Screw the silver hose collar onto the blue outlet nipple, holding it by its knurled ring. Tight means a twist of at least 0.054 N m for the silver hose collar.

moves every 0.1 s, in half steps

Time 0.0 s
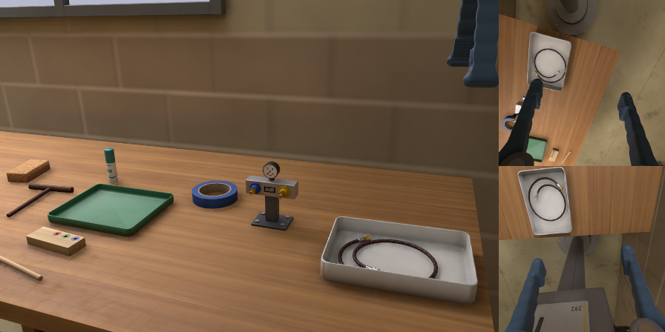C521 R593532459500600500524500597124e617491535 L563529393500600500476500403124e570487314

L500500500500500500460
L498508504500502500460
L496518508500504500460
L491542518500510500500
L485568530500516500460
L479598541500524500460
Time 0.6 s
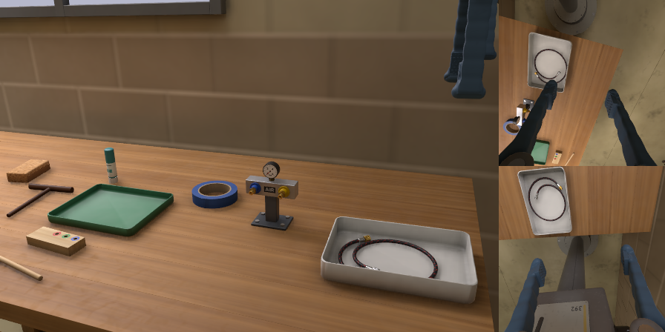C521 R593532459500600500524500597124e617491535 L562534396500600500472500404079e568490315

L474624551500532500460
L472640559500536500460
L470650563502538500483
L470654565502538500500
L470656563502536500500
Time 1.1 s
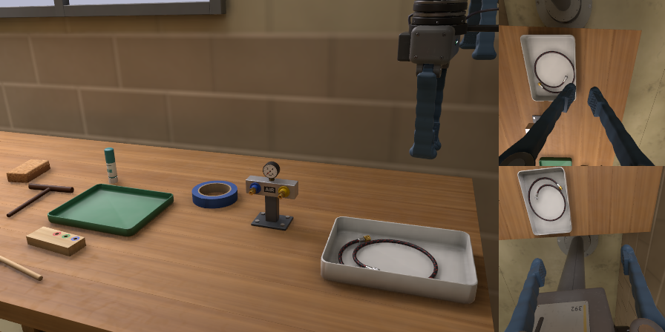C521 R593532459500600500524500597124e617491535 L556560407501600499451500413022e558501324

L470656561502532502500
L472658559502530502500
L472658555502528502500
L474660553502526500500
L474650549502524500500
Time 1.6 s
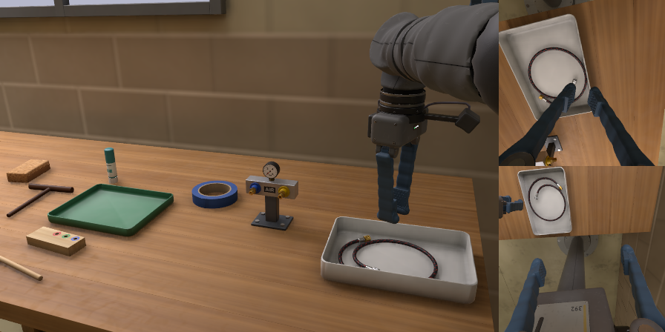C521 R593532459500600500524500597124e617491535 L550591418501600499434500425022e550516336

L479636545502520502500
L481608535502516502500
L487580526502512502500
L489548516
hold
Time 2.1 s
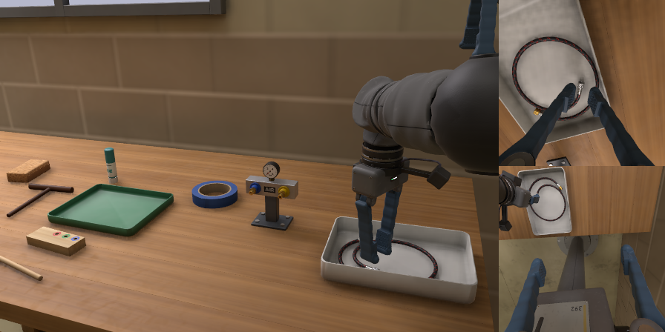C521 R593532459500600500524500597124e617491535 L547612425501600499426500433022e547528344

L498510504
hold
hold
hold
L500502500
L500506500
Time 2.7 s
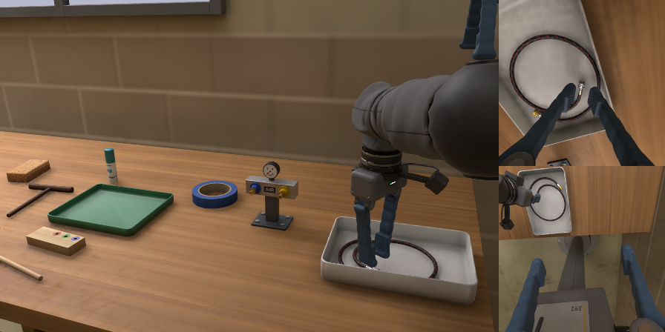C521 R593532459500600500524500597124e617491535 L547614426500600500426500433022e547528345

L500510500
L500512502
L500514502
L500514502
L500514502
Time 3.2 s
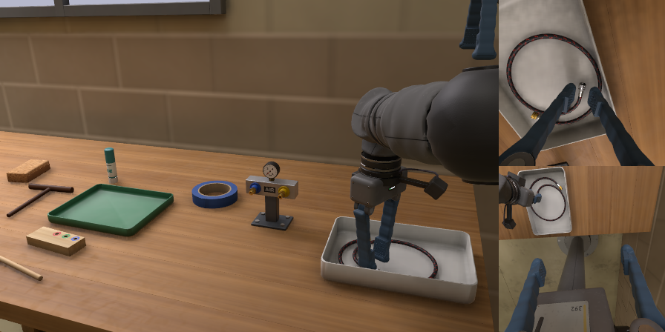C521 R593532459500600500524500597124e617491535 L547616426500600500426500433022e547530345

L500514502
L500516500
L500516500
L500516500
L500514500
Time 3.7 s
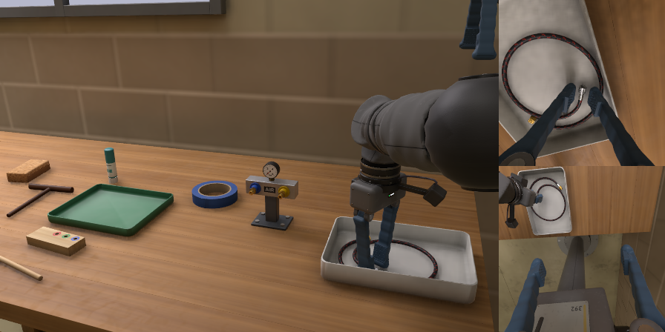C521 R593532459500600500524500597124e617491535 L547619426500600500426500433022e547531346

L500512500
L500510500
L500510500
hold
L502508500
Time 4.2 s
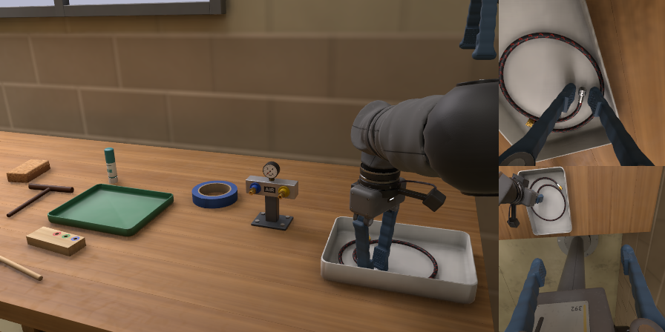C521 R593532459500600500524500597124e617491535 L547621426500600500426500433022e547533346

hold
L500500500
hold
hold
hold
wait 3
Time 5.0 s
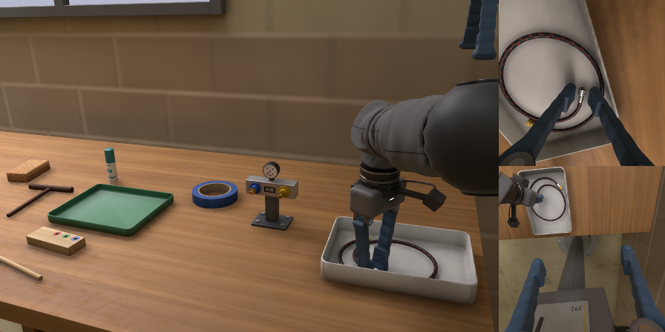C521 R593532459500600500524500597124e617491535 L547621426500600500426500433022e547533346

L500500500500500500490
L502500500500500500478
L502502500
hold
L500502500
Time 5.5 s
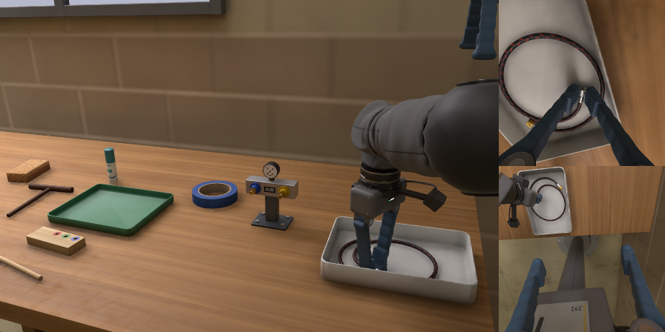C521 R593532459500600500524500597124e617491535 L547621426500600500426500433012e547533346

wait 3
L498492500500498500500
L498478502500494500500
L494454504502488500500
L490434506502482502500
L482420511504472502500
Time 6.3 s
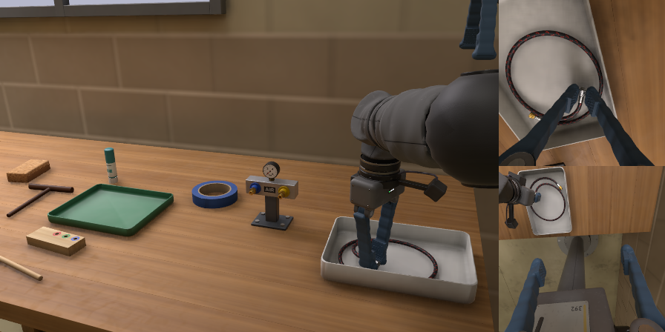C521 R593532459500600500524500597124e617491535 L546615427500600501429500429012e547530345

L471416517504460502500
L457428527506446502500
L445444534508434502500
L433462540510422502500
L423474546510414504500
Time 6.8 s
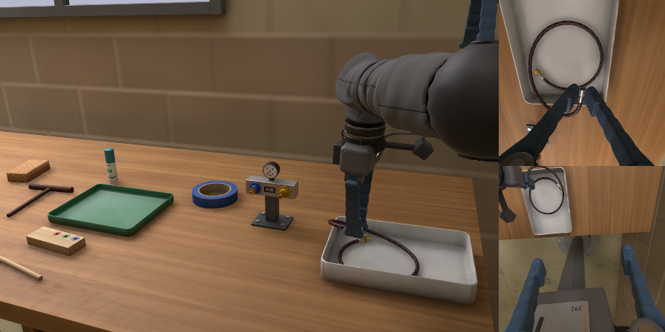C521 R593532459500600500524500597124e617491535 L538602432497600504460503408012e547525347

L416482547510410504500
L414486551510408506500
L412490551512408506500e496522548
L410492553512408506500e498524554
L404496555512408506500e500526564
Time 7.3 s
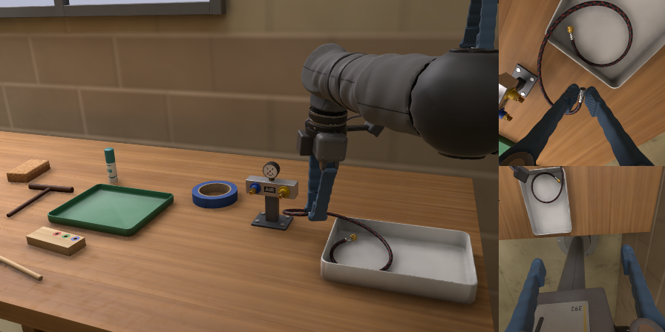C521 R593532459500600500524500597124e617491535 L521599441491599507521509403012e546528356

L400498557512406506500
L396504559510406506500
L394506561510408508500
L398508563510412508500
L404510563510416508500
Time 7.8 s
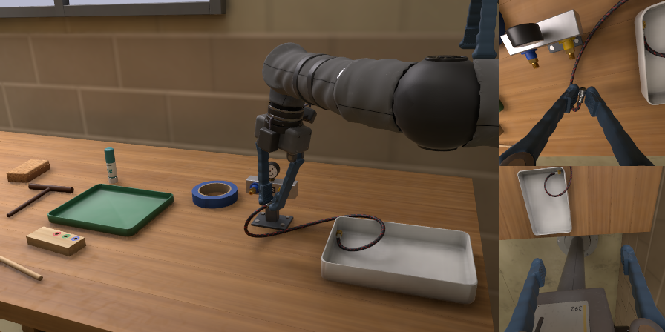C521 R593532459500600500524500597124e617491535 L500600453484599505574515435012e547532374

L420512557508430508500
L440514550506446506500
L465514539504466506500
L483512527502480504500
hold
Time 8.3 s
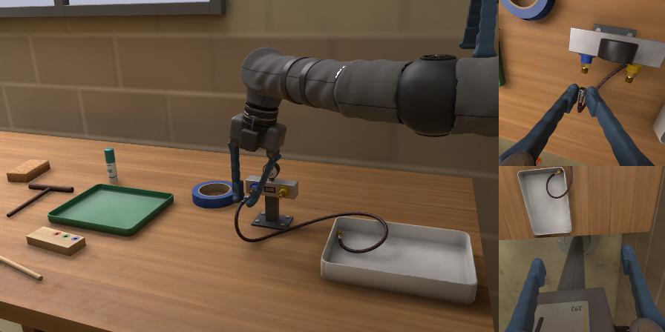C521 R593532459500600500524500597124e617491535 L489602462480598503592520466012e553535394

hold
hold
L500500502
hold
hold
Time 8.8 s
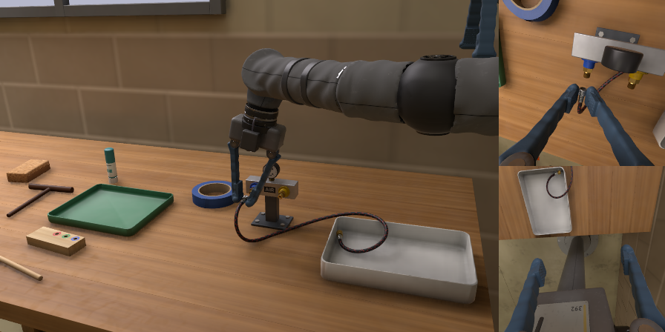C521 R593532459500600500524500597124e617491535 L489603463479598502592520467012e554535396

hold
L502500504
L504500508
L506500512
L506498514
L508498514
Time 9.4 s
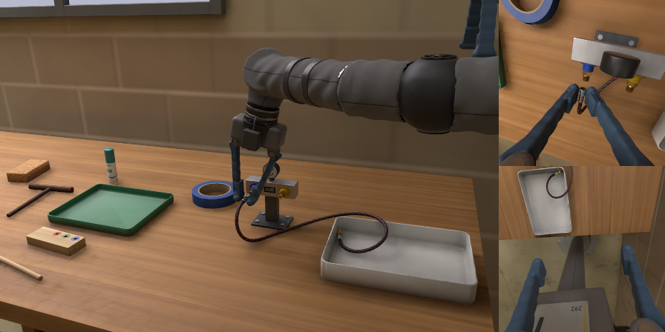C521 R593532459500600500524500597124e617491535 L490603465479598502592520467012e555535398

L506498514
L506500514
L506500514
L506500512
L504500508
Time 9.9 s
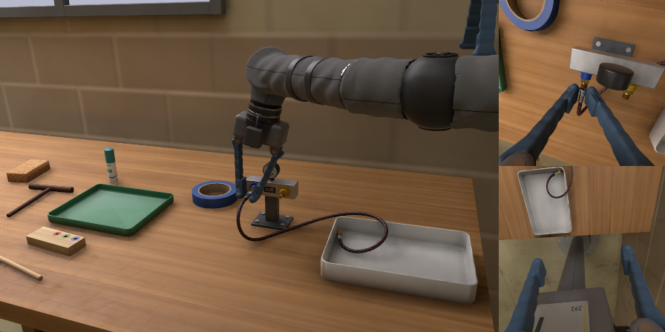C521 R593532459500600500524500597124e617491535 L491602468479598502592520467012e557535401

L502500506
hold
L502500506
hold
L500502504
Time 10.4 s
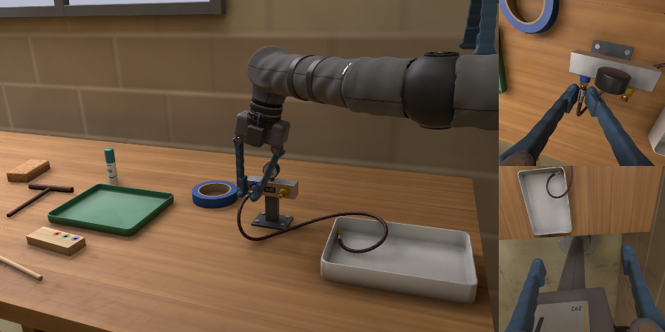C521 R593532459500600500524500597124e617491535 L491602468479598502592520467012e557535402

L500500500
hold
hold
hold
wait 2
L496502502506500514500
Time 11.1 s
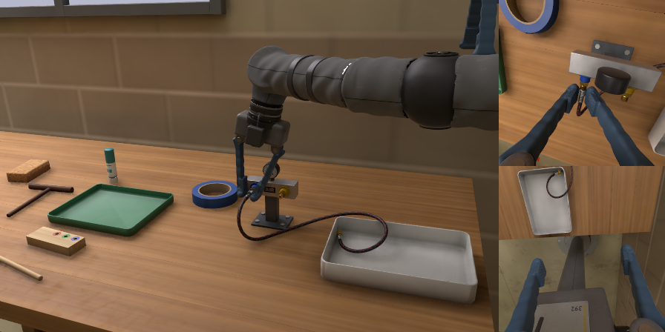C521 R593532459500600500524500597124e617491535 L491602468479598502592520467012e557535402

L496502502511500528500
L496502502515500542500
L494502502518500553500
L494500502522500561500
L494500502526502565500e477502417
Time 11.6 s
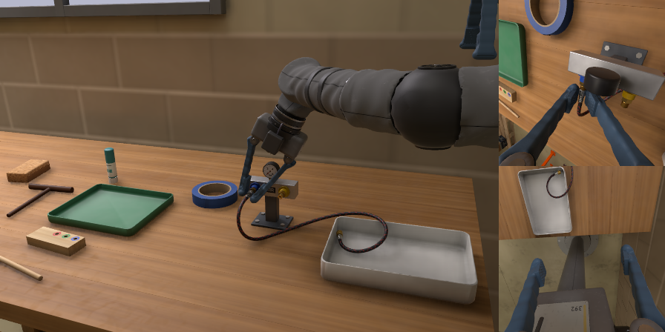C521 R593532459500600500524500597124e617491535 L491602469453587510583548470012e550536384

L494500502526502565500e484490441
L496500502520502549500e491484468
hold
L498500502506502510500
hold
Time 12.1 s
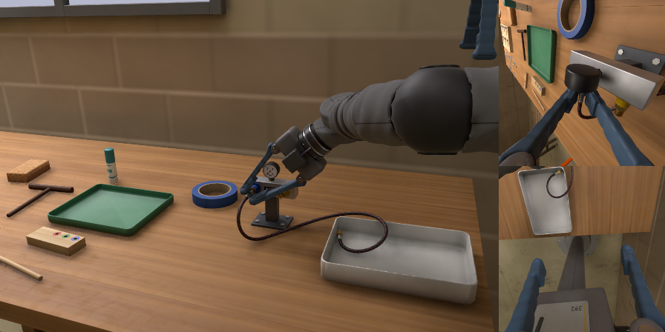C521 R593532459500600500524500597124e617491535 L491602469429567520564574477012e548535376

hold
hold
L498500502500500500510
hold
hold
hold
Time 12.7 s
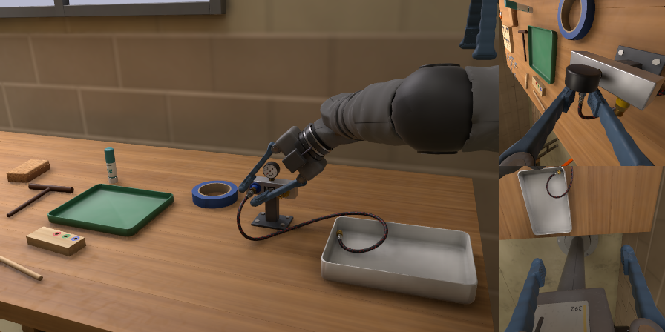C521 R593532459500600500524500597124e617491535 L491602469429567521563574477022e548534376

hold
hold
L500502500502502498500
L500504500507514478500e495490470
L500506500514528452500e490494444
L500502500520534433500
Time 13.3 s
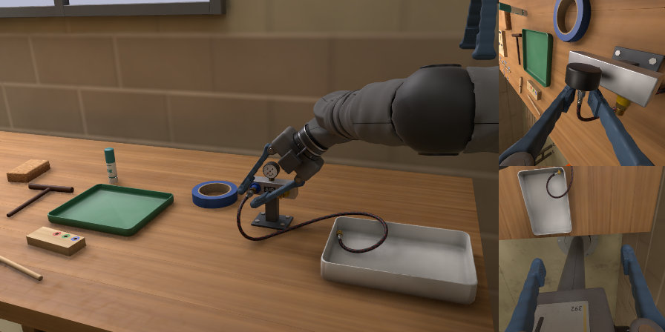C521 R593532459500600500524500597124e617491535 L491603469437573526569568475022e547534373

L502500504524534423500
L504496506527530419500
L504496508529526419500
L504494508528520425500
L506496508526514435500
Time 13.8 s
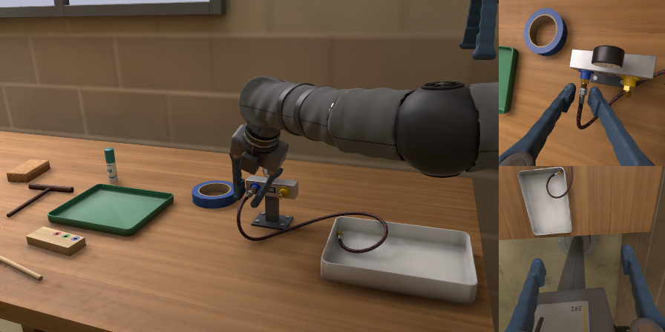C521 R593532459500600500524500597124e617491535 L491603469488588546590530468022e547539371

L506496506522510443500
L508496504517506459500
L506496504511504474500
hold
hold
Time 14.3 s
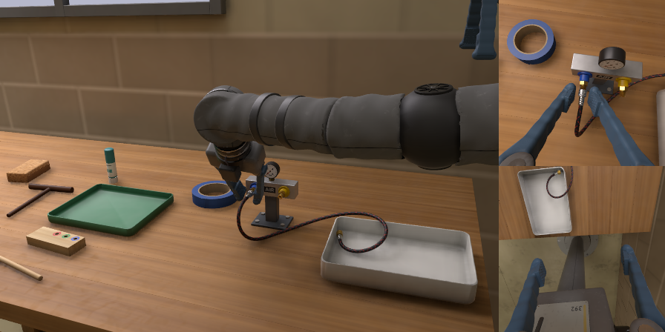C521 R593532459500600500524500597124e617491535 L492603470514582556594508466022e551542385

hold
hold
L500500500500500500478
hold
L500500500
hold
